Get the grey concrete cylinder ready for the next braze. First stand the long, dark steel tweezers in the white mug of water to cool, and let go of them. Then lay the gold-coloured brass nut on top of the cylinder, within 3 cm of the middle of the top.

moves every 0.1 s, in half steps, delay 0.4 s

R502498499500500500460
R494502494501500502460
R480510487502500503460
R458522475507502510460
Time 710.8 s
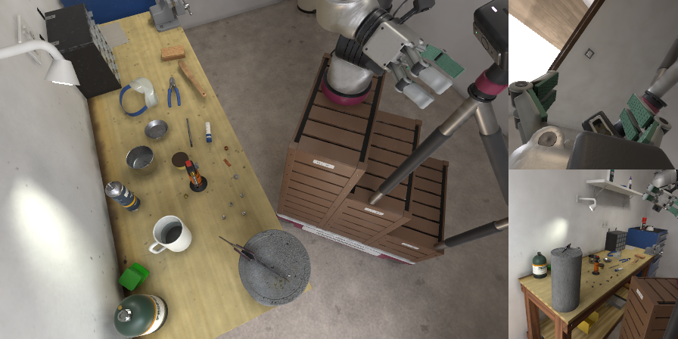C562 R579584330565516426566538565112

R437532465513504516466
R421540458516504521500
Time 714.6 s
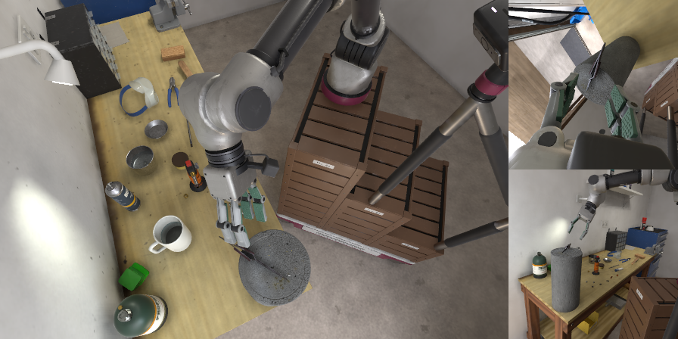C562 R491630285518583447547541579056

R488528493
R494520494
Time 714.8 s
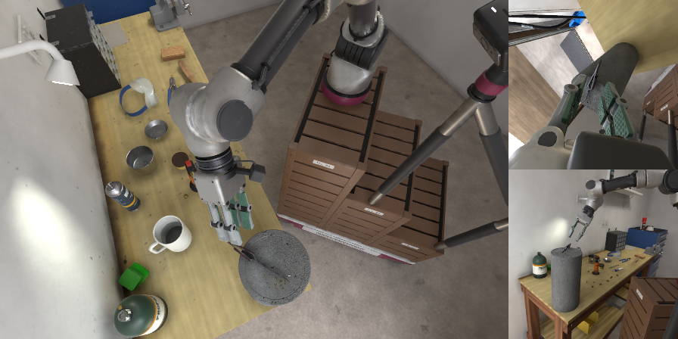C562 R485636285517583447548540578028

R497514495
R501506497
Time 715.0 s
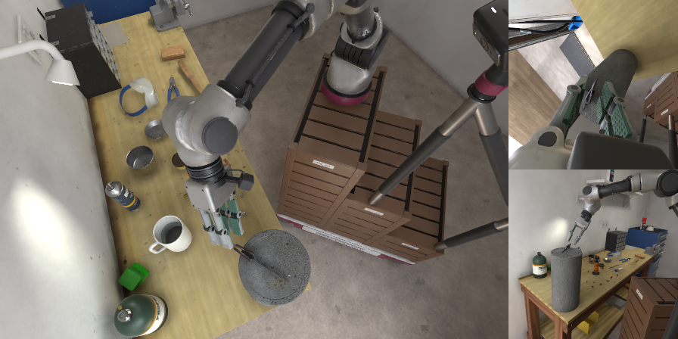C562 R481642284517583447549540578028

R503500501
hold
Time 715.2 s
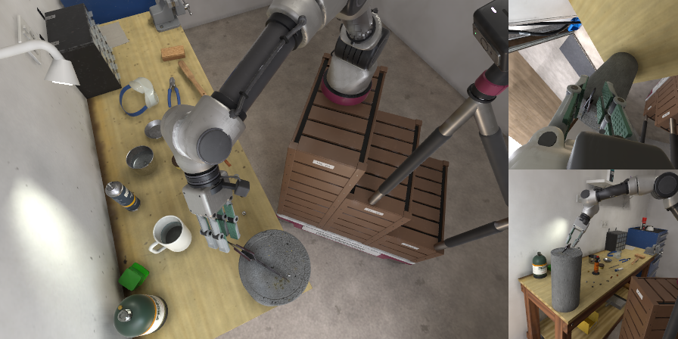C562 R480645283516583447549540577028

R503496501500500500472
hold
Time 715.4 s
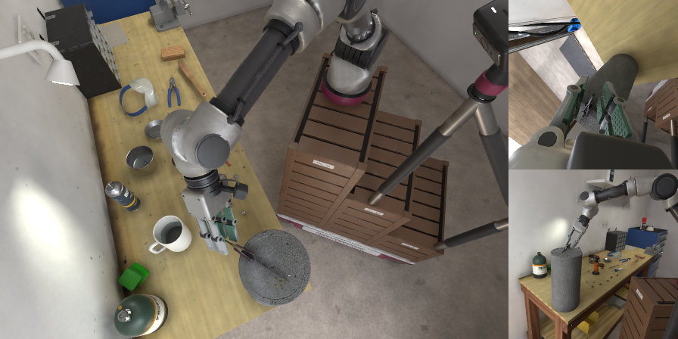C562 R480646283516583447549540577028

hold
hold
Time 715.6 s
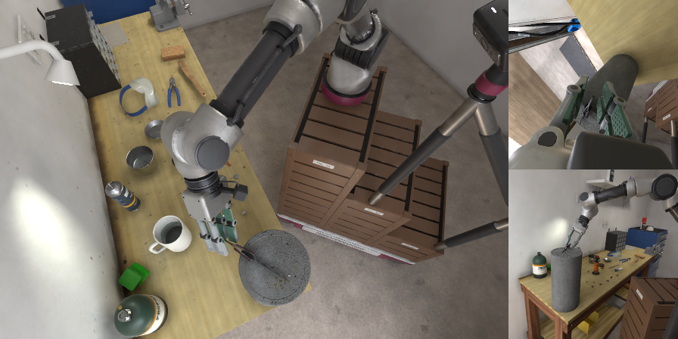C562 R480647283516583447549540577028

hold
hold
hold
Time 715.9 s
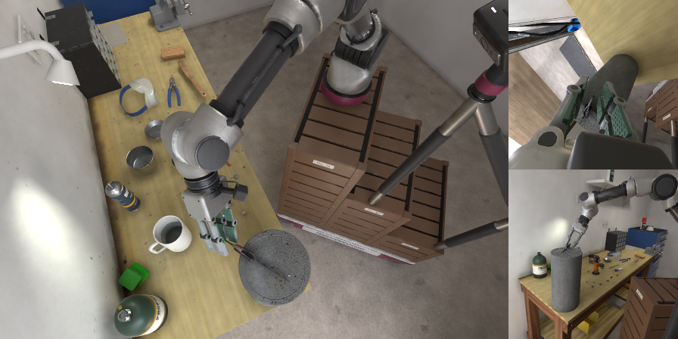C562 R480647283516583447549540577027

R503484505
R503466508
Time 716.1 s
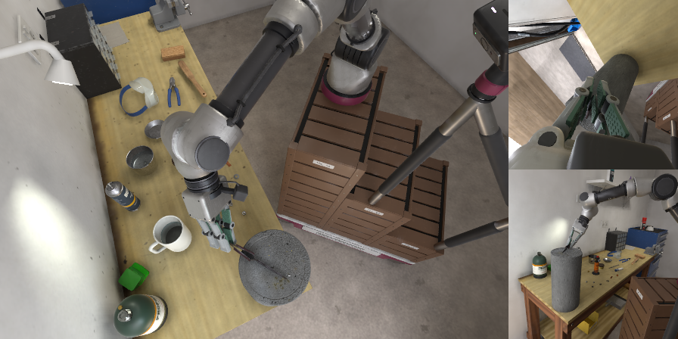C562 R480647283516583447549540577002

R505448518
R507440529
